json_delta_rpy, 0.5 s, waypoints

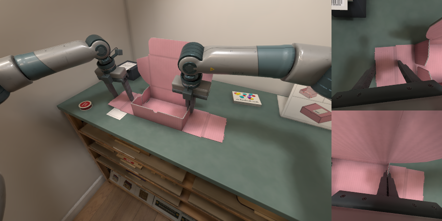R 621 13 33, 31 -7 -95, -21 -98 0, 2. L 664 351 19, 21 -9 -97, -12 -99 7, 81. Base. Head 12 40. Camera 135 20 425, 75 16 -65, 21 -98 0

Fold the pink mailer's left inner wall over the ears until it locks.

{"right": {"position": {"x": 1.5, "y": 1.0, "z": -9.4}, "rotation": {"roll": 0.5, "pitch": 1.5, "yaw": 0.7}, "grip": 0.00}, "left": {"position": {"x": -2.1, "y": -12.9, "z": 57.0}, "rotation": {"roll": -9.8, "pitch": 13.3, "yaw": -8.6}, "grip": 0.62}, "base": {"forward": 0.0, "left": 0.1, "turn_left": 0.0}}
